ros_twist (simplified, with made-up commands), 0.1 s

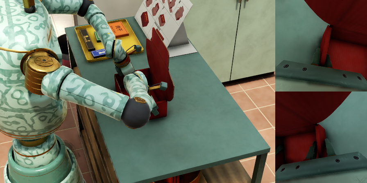R 481 -120 46, 41 21 -89, 8 -98 -20, 27. L 477 106 26, 44 -1 -90, -2 -100 0, 9. Base. Camera 41 -1409 1228, 22 75 -63, 96 -29 -2

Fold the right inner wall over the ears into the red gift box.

right_twist: {linear: {x: 0.003, y: -0.015, z: -0.046}, angular: {x: -0.46, y: -0.14, z: -0.21}}
right_gripper: {position: 0.017}
left_twist: {linear: {x: 0.000, y: 0.000, z: 0.000}, angular: {x: 0.00, y: 0.00, z: 0.00}}
left_gripper: {position: 0.000}
cmd_vel: {linear: {x: 0.000, y: 0.000}, angular: {z: 0.00}}
